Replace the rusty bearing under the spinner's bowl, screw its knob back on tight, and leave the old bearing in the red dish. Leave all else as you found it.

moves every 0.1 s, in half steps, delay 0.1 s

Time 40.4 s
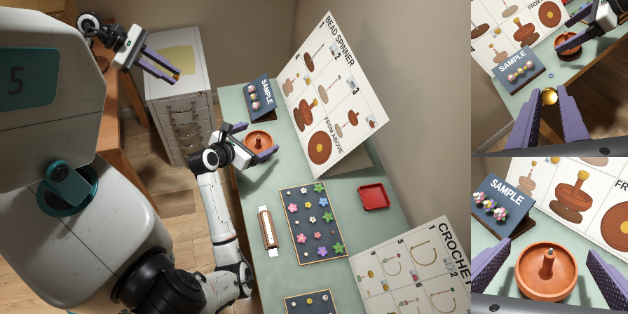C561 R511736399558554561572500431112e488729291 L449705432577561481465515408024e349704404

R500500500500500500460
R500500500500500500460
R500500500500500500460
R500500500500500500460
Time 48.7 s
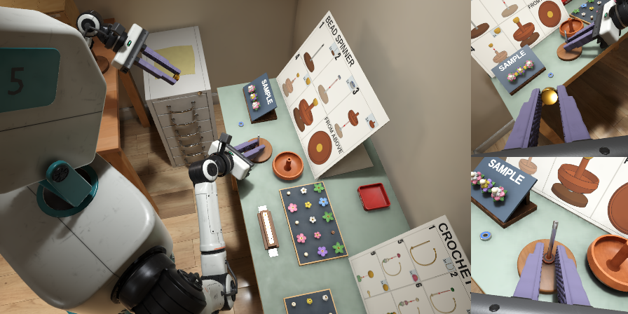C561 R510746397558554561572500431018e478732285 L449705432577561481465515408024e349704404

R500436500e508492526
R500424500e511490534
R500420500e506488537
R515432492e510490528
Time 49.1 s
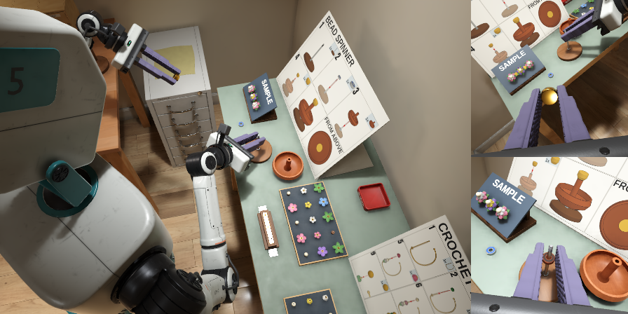C561 R510733397558554561572500431018e479731290 L449705432577561481465515408024e349704404

R542454476500504500500e522494503
R567478458500508498500e529500480 L500500500
R580496442500514500500e526504466
R583506434500520500500e523506459
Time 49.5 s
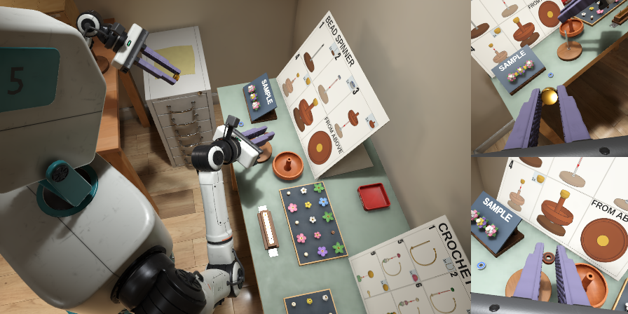C561 R518723392560554559570500429018e484730292 L449705432577561481465515408024e349704404

R584508432500522498500e521504459
R584508430498522498500e519502458
R582508430498522500500e518500460
R584508432500520500500e520500463
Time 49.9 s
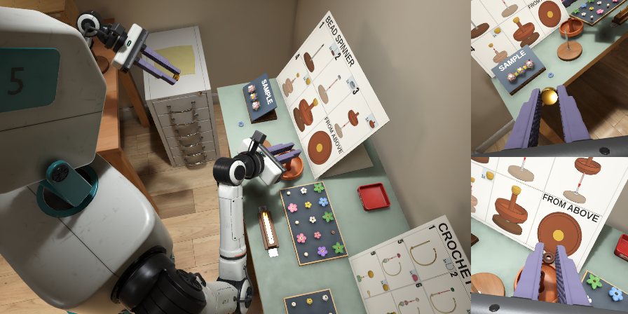C561 R536724378568554550559500419018e488731282 L448705432577561481465515408024e349704404

R584510432500520500500e520500465
R587510437500520498500e519496469
R589512447500520498500e522492477
R594516458500518500500e526490488
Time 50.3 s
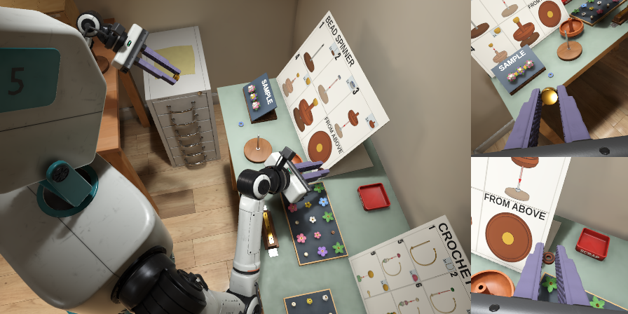C561 R555726363575554539546500411018e493730274 L449705432577561481465515408024e349704404

R598520469500516500500e524490500
R600522479500514500500e509496520
R601522490500512498500e509494530
R590532496500512498500e519488523
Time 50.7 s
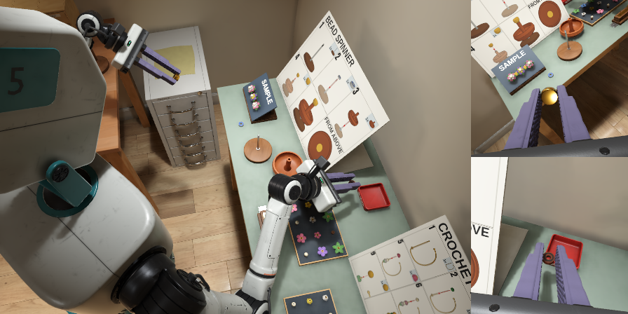C561 R576730356579554529535500406018e497728274 L449705432577561481465515408024e349704404

R578544496500510498500
R553546498500506500500
R522542499
R504528503
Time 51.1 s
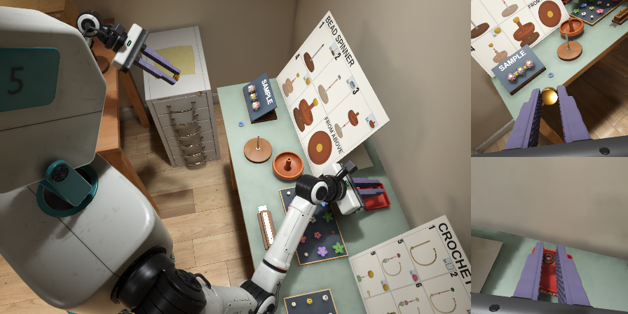C561 R593739355581554523528500404018e501726278 L449705432576562481465515408024e349704404

hold
hold
hold
R505508495
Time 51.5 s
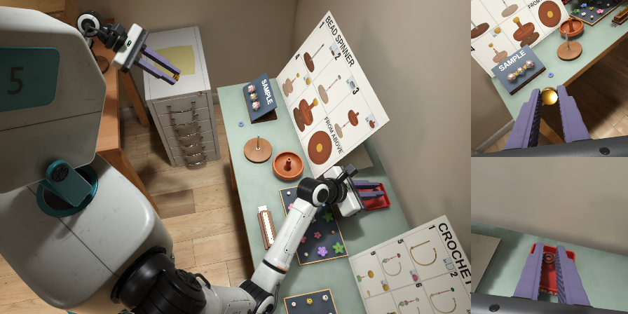C561 R594743355581554524528500404018e500727278 L449705432577561481465515408024e349704404

R507516491
R507526493
R502532498
R500526502
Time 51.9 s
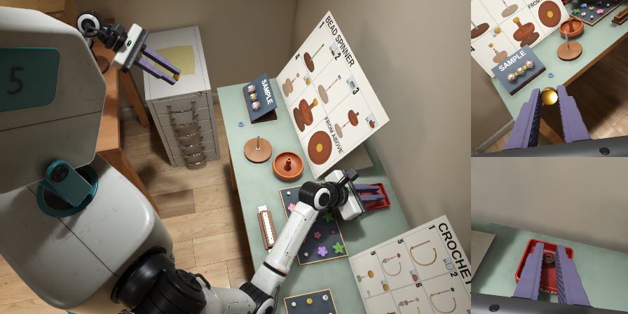C561 R595748354581554524528500404018e499727277 L449705432577561481465515408024e349704404

R498518502
hold
R500504500
hold
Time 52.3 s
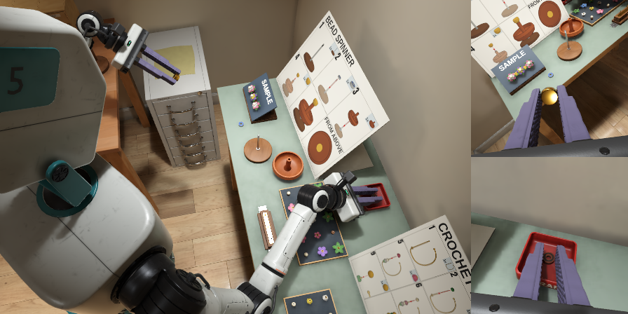C561 R595750354581554524528500404018e498728277 L449705432577561481465515408024e349704404

hold
R500500500500500500510
hold
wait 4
R500496500
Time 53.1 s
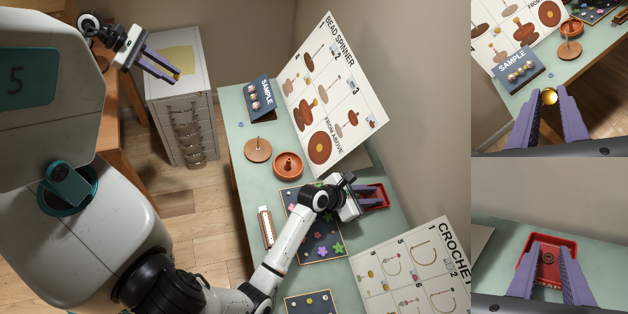C561 R595750354581554524528500404028e498728277 L449705432577561481465515408024e349704404

R498484498
R492468497
R476446498500498500500e505500495
R455432501500496500500e499502492
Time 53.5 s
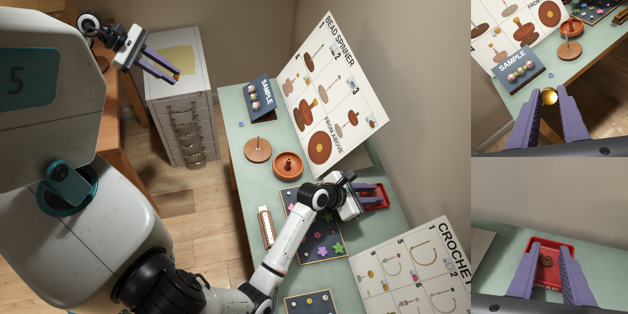C561 R592743353581554524529500404028e499728276 L449705432577561481465515408024e349704404

R431438503500492500500e485508490
R412452506500490500500e474512486
R404458507498490500500e470512487
R403460511498488500500e470512495
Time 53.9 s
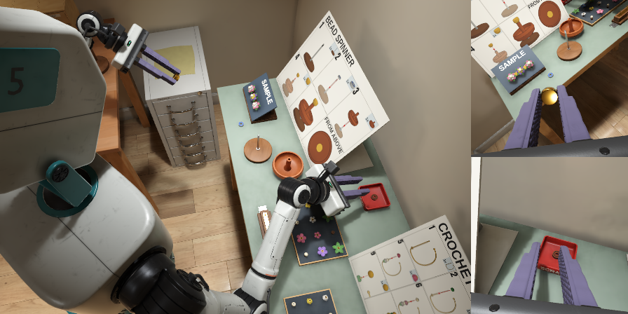C561 R577733354579553529534500406028e496729274 L449705432577561481465515408024e349704404

R405464524500488500500e472510510
R409468540500488500500e476506525
R412476557500486502500e478502539
R416482568500486502500e478500549
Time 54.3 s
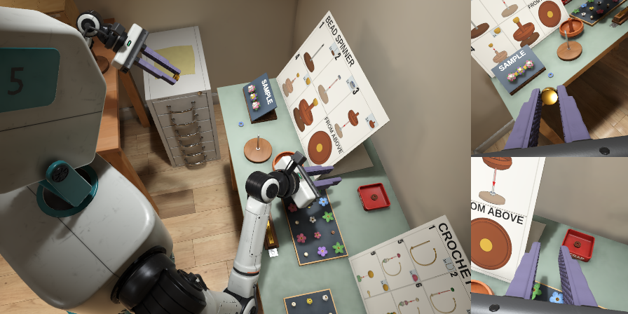C561 R557725361576553536543500410028e490731275 L449705432576561481465515408024e349704404

R420486572500488500500e478500551
R422494573500488500500e476498547
R422498573500486500500e473496544
R420500572500486500500e473494542
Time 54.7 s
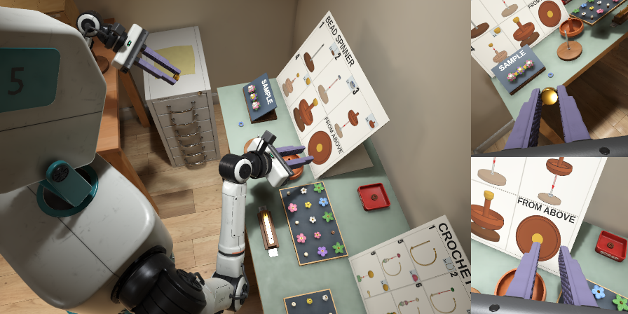C561 R539723376572554543551500414028e485731286 L449705432576562481465515408024e349704404

R419500574500486500500e473492542
R420500572500486502500e473490542
R420500572500484502500e471490542
R420504572500484500500e471488540
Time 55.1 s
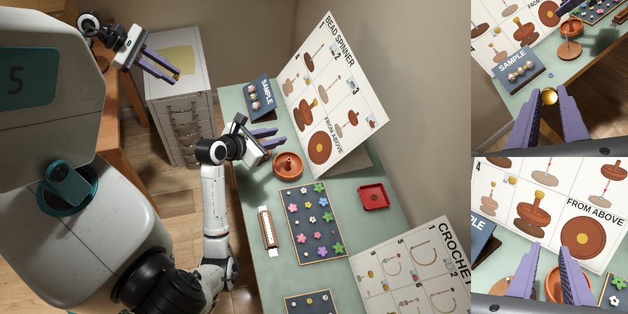C561 R522723392567554550560500420028e479729296 L449705432576562481465515408024e349704404

R422512573500486500500e472488536
R424524569502488500500e477488531
R427542563502488502500e493490521
R434558558500488502500e504492515
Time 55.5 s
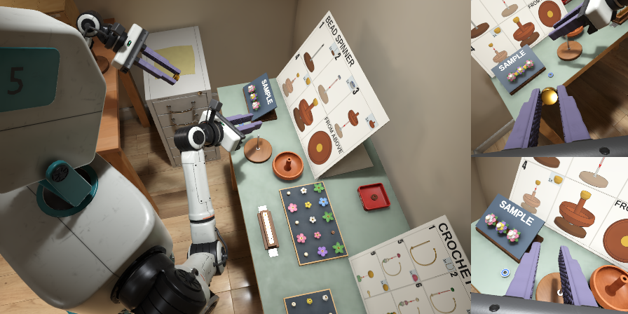C561 R505727408562554556567499426028e473726304 L448705432576562481465515408024e349704404

R443568554500488500500e500494512
R452568547500490500500e500494512
R475554532500494502500e503496507
R497538518e504498501
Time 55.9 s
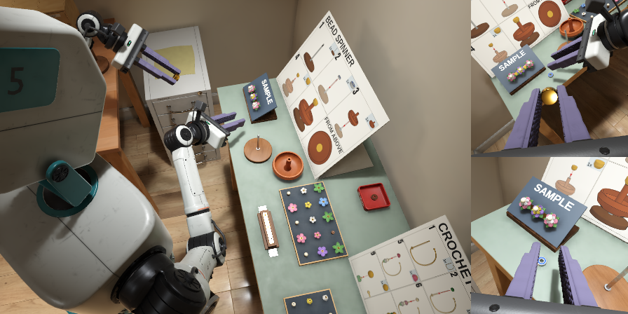C561 R493740419559554560572499431028e472724308 L448705432576562481465515408024e349704404

R505520507
hold
hold
R500500500
R502502502500498500503
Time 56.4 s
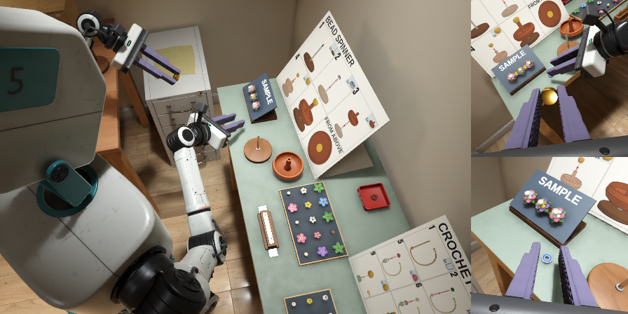C561 R493744421558555561573500431028e473724309 L448705432577561481465515408024e349704404

R505510505
R511518510
R512524512502500500500
R510524514
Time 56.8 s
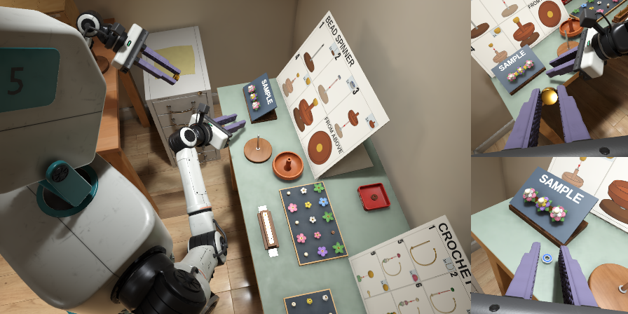C561 R495746422557555561573500432028e473724309 L449705432577561481465515408024e349704404

R507522509
R503516505
R502510502
hold
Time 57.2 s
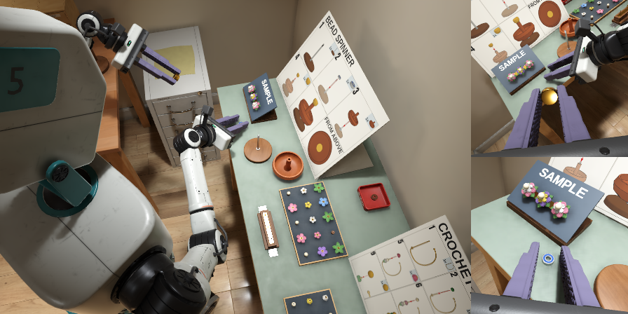C561 R496751424557554562573500432031e473723309 L449705432576561481465515408024e349704404

hold
hold
R500500500500500500469
hold
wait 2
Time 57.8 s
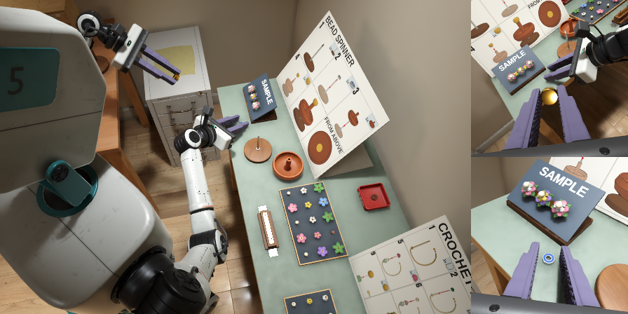C561 R496751424557554562573500432024e473723309 L449705432577561481465515408024e349704404

hold
hold
R500492500
R500480500
R501458492e510498502
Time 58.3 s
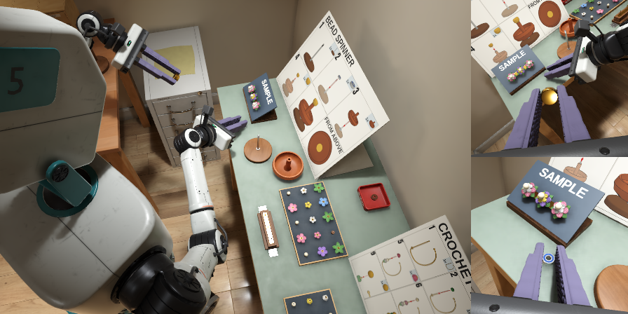C561 R497750424557554562573500432017e473723309 L449705432577561481465515408024e349704404

R507434483e517500497
R518424464
R531428446
R535438435500504500500
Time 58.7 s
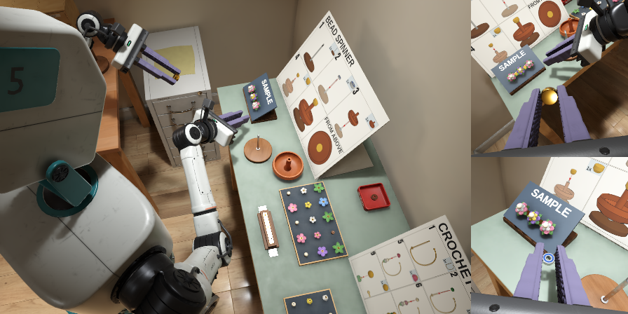C561 R499736418556554562574501432017e476724308 L448705432577561481465515408024e349704404

R535442433498504500500e525510471
R535454435e515512472
R534476441e493518465
R526496451e490518462
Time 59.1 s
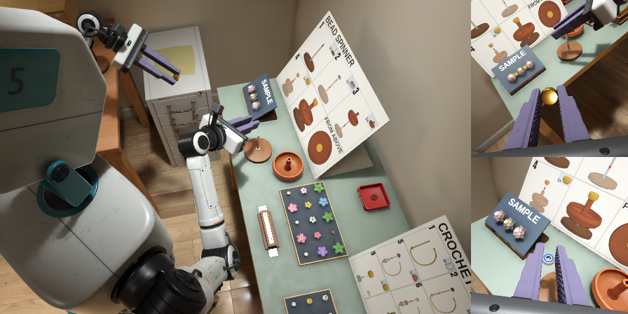C561 R507725403557555561573500432017e479728299 L449705432577561481465515408024e349704404

R520506465e499510467
R511510480500502500500e503506480
hold
hold
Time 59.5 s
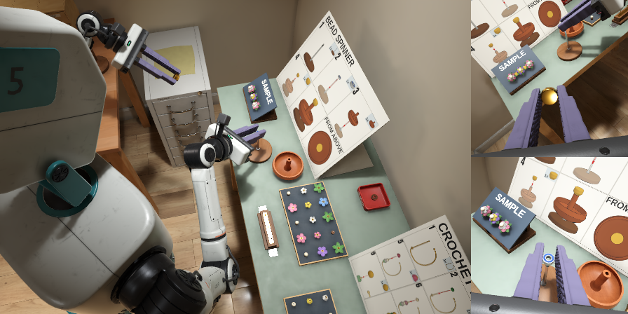C561 R510726397558555561572500431017e479730294 L449705432577561481465515408024e349704404

hold
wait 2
R500502500
hold
hold
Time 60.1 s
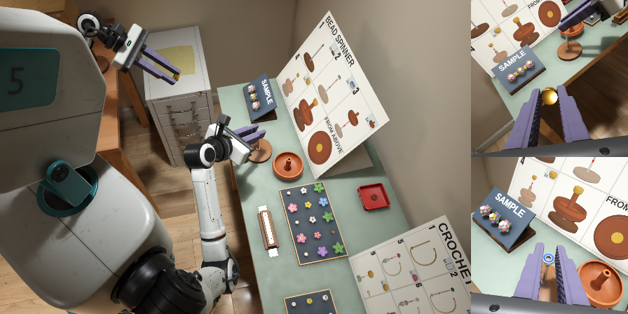C561 R510726398558555561572500431017e479730294 L449705432577561481465515408024e349704404

hold
R500502500
R500504498
R500508498
R500508498
R500508500
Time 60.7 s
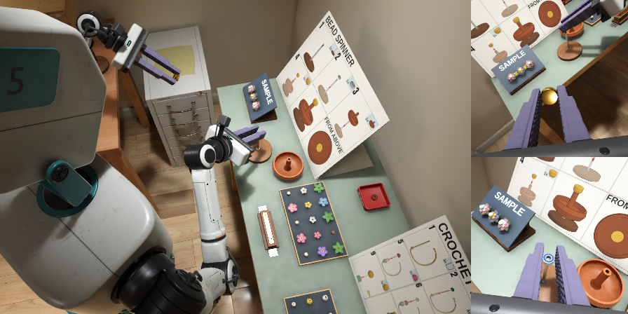C561 R510727397558555561572500431017e479730293 L449705432577561481465515408024e349704404

R500510500
hold
R500502500
hold
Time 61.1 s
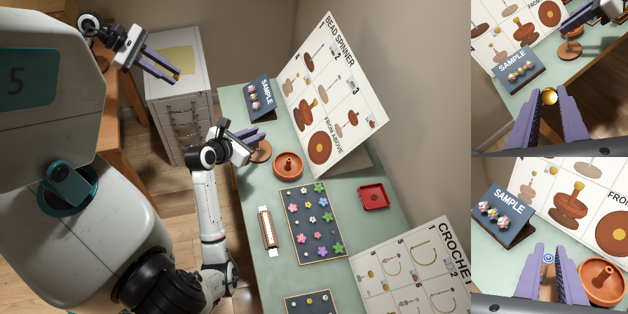C561 R510729397558555561572500431017e479730292 L449705432577561481465515408024e349704404

hold
R500516500
R500534500
R500552498
R502560498e502506472
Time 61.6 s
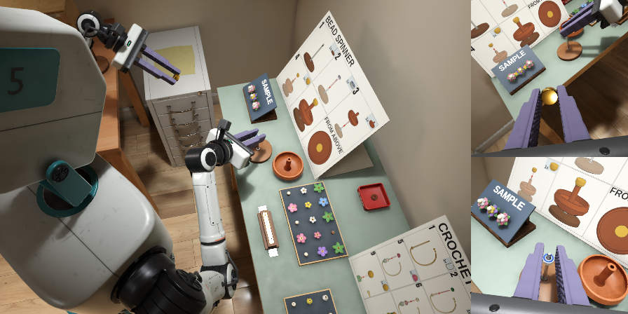C561 R510734397558555561572500431017e478731289 L449705432577561481465515408024e349704404

R500558500e504506476
R500548500
R500530500
R500518500
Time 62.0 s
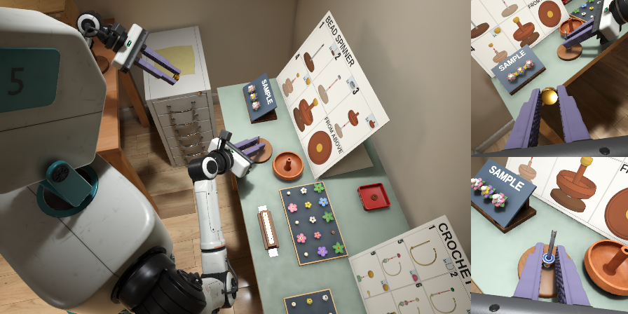C561 R510744397558555560572500431017e479732286 L449705432576561481465515408024e349704404

R500508500
hold
R500502500
hold
R500502500500500500518
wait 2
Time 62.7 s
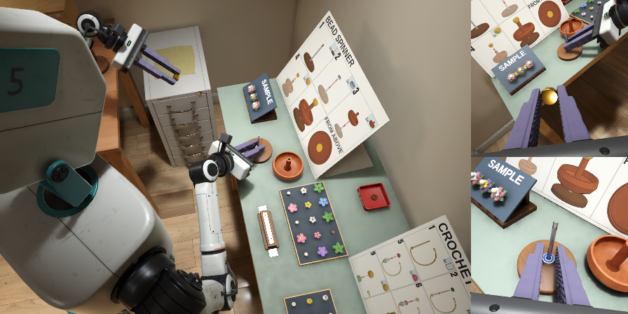C561 R510746397558554561572500431017e478733285 L448705432577561481465515408024e349704404

hold
hold
hold
R498496498
R491490491
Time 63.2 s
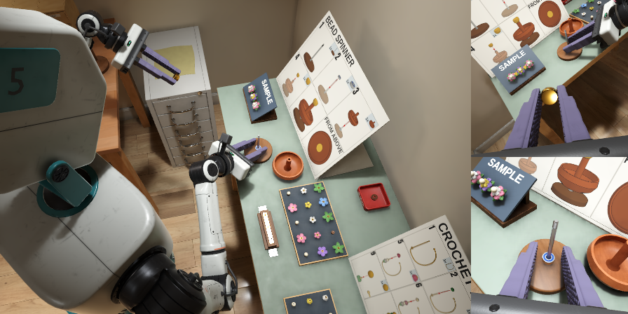C561 R510747397558554561572500431035e478733285 L449705432577561481465515408024e349704404

R483480479
R480464460500504500500
R489454444500508500500
R528458438500514500500e505502479
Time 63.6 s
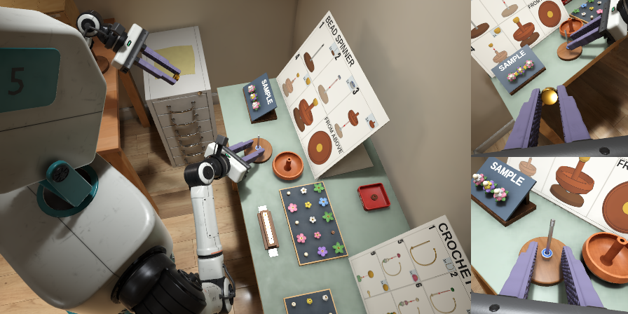C561 R507741391559554560571501430035e475734281 L449705432577561481465515408024e349704404

R570470438498520500500e521498481
R590480445498522500500e525498486
R584488453500520500500e522498489
R560500477500514498500e517498495
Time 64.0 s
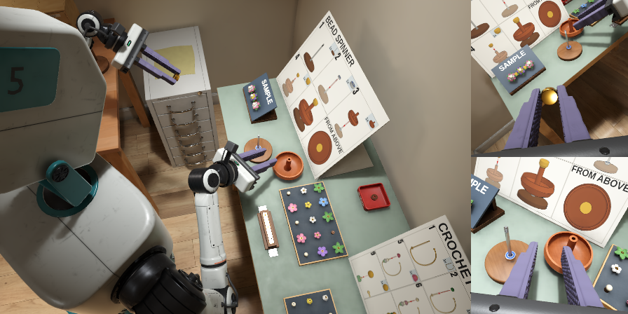C561 R521735378566555551561500421035e480733277 L449705432577561481465515408024e349704404

R535514499
R515514506
hold
hold
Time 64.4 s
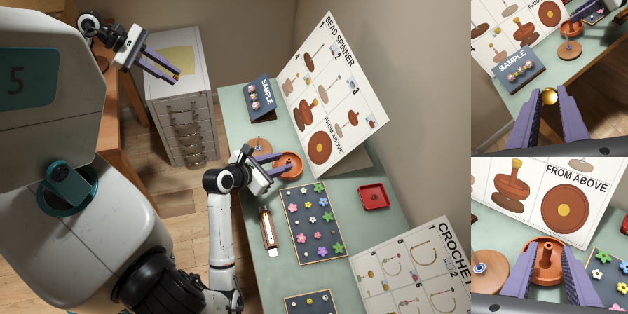C561 R528737377569554548557500418035e482733277 L449705432577561481465515408024e349704404

hold
hold
hold
R507508507
R516516513
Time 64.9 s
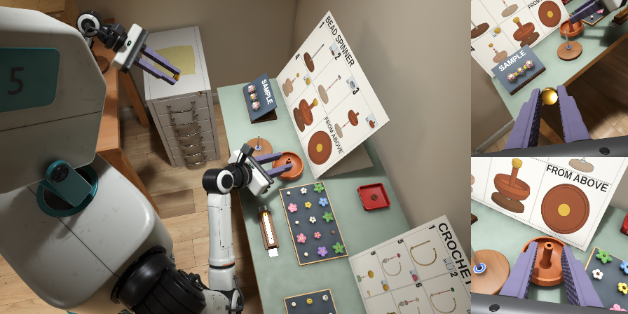C561 R528737377569554548557500418035e482733277 L449705432577561481465515408024e349704404

R522520516
R522520516
R520518515
R516514513
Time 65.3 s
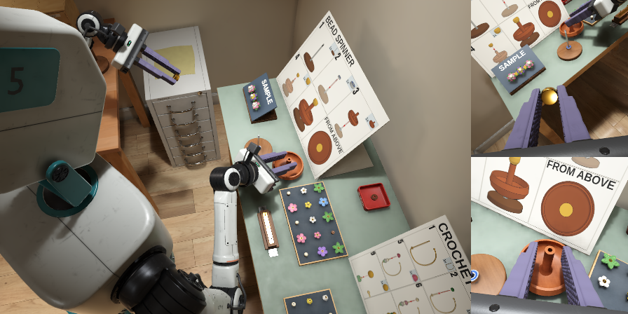C561 R533742381569554548557500418035e483733279 L449705432576561481465515408024e349704404

hold
R502502502
R500500500
hold
R500500500500500500464
hold
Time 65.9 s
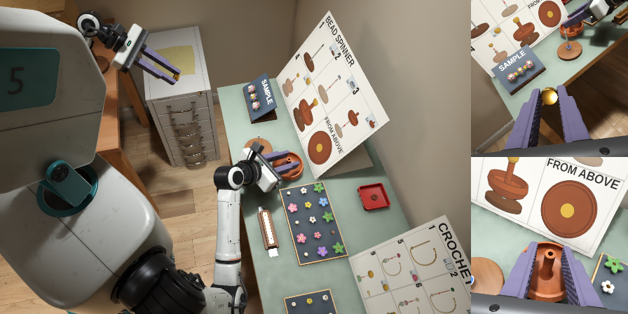C561 R534743382569554548557500418035e484732279 L449705432577561481465515408024e349704404

hold
hold
hold
hold
hold
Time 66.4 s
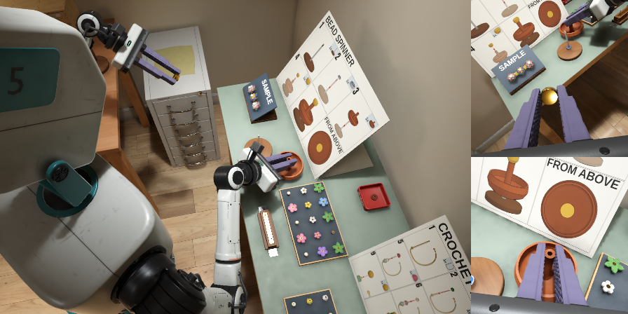C561 R534743382569554548557500418013e484732279 L449705432577561481465515408024e349704404

hold
R500498500
R500486500
R498468500e508496513
R491442505e509492530
R484420512e504490549
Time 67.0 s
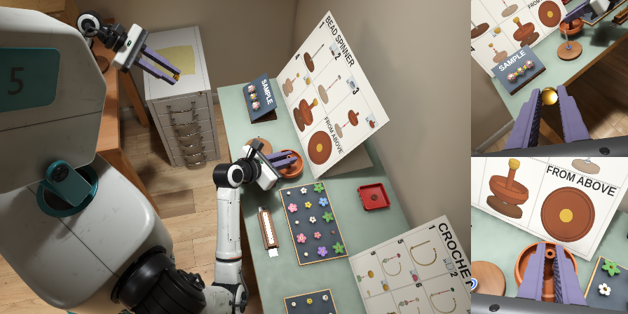C561 R533738382569554548557500418013e484732280 L449705432577561481465515408024e349704404

R473410520e500486565
R463412527500498500500e480484574
R452432535500492500500e459486564
R443456542500486500500
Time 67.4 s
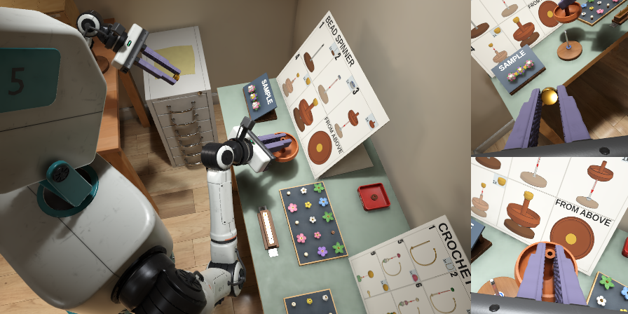C561 R527719387568555549559500419013e483729293 L449705432576562481465515408024e349704404

R436482547500480500500
R438498547500478500500
R454508535502482500500
R473512520502488500500
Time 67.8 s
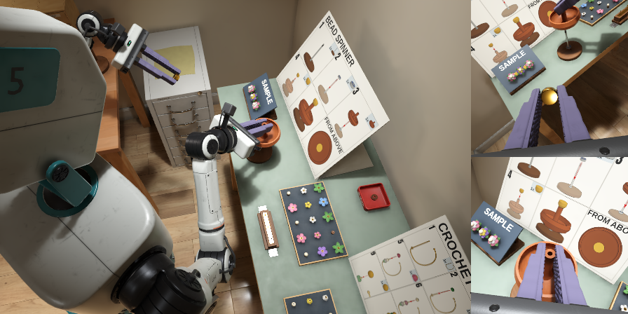C561 R513716397560555559570500429013e477728300 L448705432577561481465515408024e349704404

R489508508
hold
R500500500
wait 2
R498500502
R496500501e506498503
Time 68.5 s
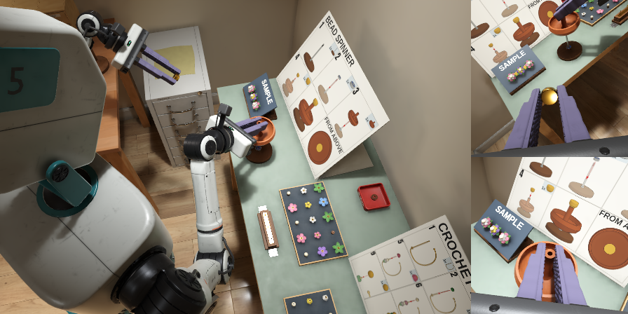C561 R511717398558554560572500431013e476728300 L449705432577561481465515408024e349704404

hold
hold
hold
R500502500
R500506500
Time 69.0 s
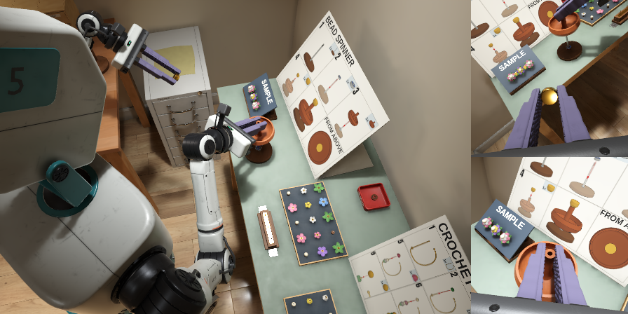C561 R511717399558555560572500431013e477728300 L449705432577561481465515408024e349704404

R500510500
R500510500
R500508500
R500508500
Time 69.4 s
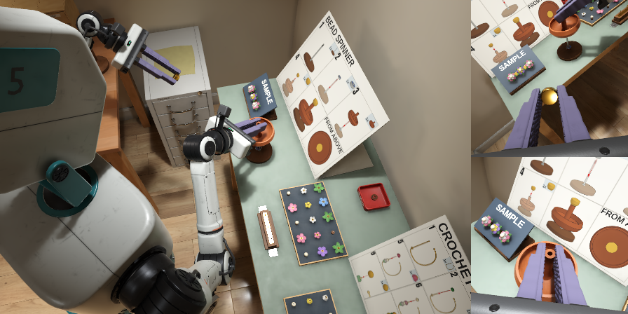C561 R511719399558554561572500431013e477728299 L449705432577561481465515408024e349704404

hold
R498508500498500502500
hold
hold
R498524500
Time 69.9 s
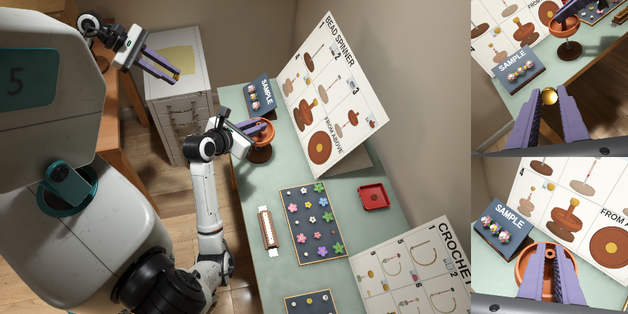C561 R511719399559554561572500431013e477729299 L448705432577561481465515408024e349704404

R498540500
R500550502
R498560502
R498556500e502508472
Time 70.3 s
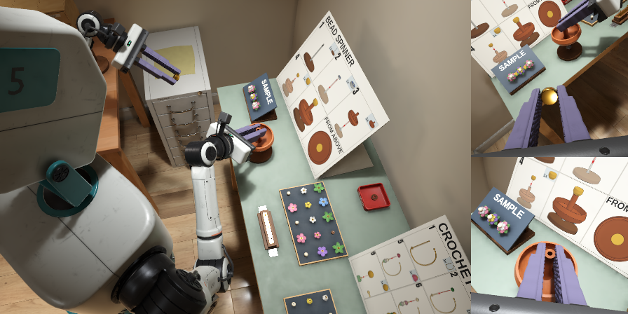C561 R511730399558555560572500430013e475731294 L449705432576561481465515408024e349704404

R500544500
R500530500
R500518500
R500508500
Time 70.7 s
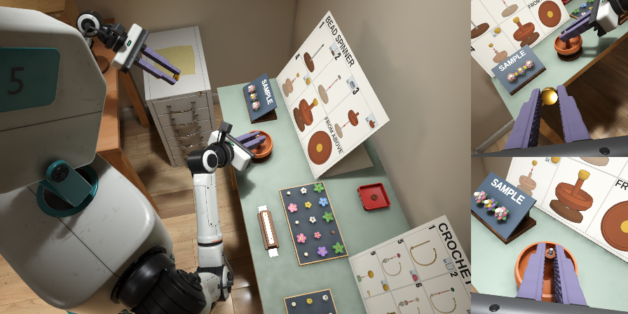C561 R511736399558554560572500431013e476731290 L449705432577561481465515408024e349704404

hold
hold
R500500500500500500500
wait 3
R500502500500500500540
R500502500500500500540
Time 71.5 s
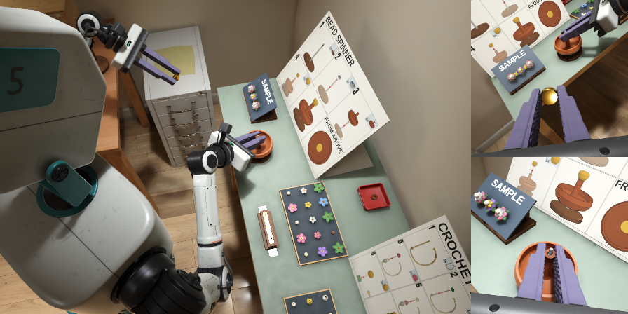C561 R511736399558554561572500431013e476732290 L449705432577561481465515408024e349704404

R500502500500500500540
R500500500500500500540
R502498500500500500540
R500498500500500500540
